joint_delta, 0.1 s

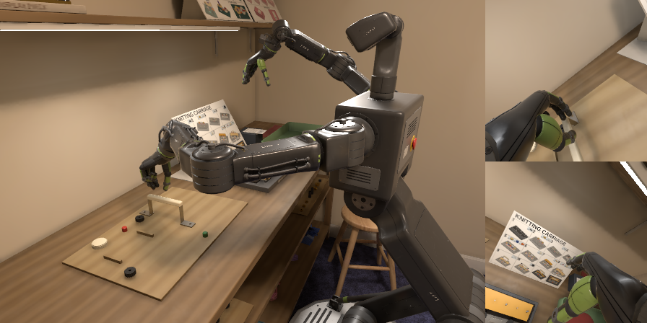R joints 114 35 -78 81 -101 93 -135, 563 -177 384, 0 0 -100, 100 0 0, 96, tips 15 -12 123, 21 106 124, 4 106 125, -13 107 122, -28 104 102. L joints 86 59 -86 92 62 -64 48, 583 347 115, -1 -1 -100, -98 -17 1, 26, tips 15 -26 125, 24 -67 125, 6 -68 125, -10 -40 66, -22 -39 60. Torso joints 365. Base. Camera -205 950 574, 56 -74 -37, -80 -59 -1

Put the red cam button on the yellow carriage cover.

R500500500500500500500500t500500500 L489530517430539538402499t500500500i500500500m500500500r500500500l500501500 B500500500
